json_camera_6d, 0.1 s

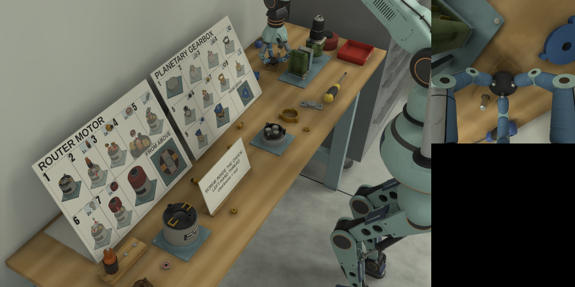R 216 -315 1964, 1 76 65, -94 -23 27, 37, tips 0 -26 133, 23 14 132, -23 14 132. Base. Camera 1086, 0 -75 -66
{"arm": {"position": [0.216, -0.315, 1.964], "rotation": [-0.354, 0.612, -0.707, -0.935, -0.225, 0.273], "gripper": 0.037, "thumb": [0.000, -0.026, 0.133], "index": [0.023, 0.014, 0.132], "middle": [-0.023, 0.014, 0.132]}, "base": [0.000, 0.000, 0.000]}

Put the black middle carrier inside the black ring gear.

{"arm": {"position": [0.216, -0.317, 1.963], "rotation": [-0.354, 0.612, -0.707, -0.935, -0.225, 0.273], "gripper": 0.022, "thumb": [0.000, -0.019, 0.129], "index": [0.015, 0.009, 0.127], "middle": [-0.014, 0.009, 0.127]}, "base": [0.000, 0.000, 0.000]}
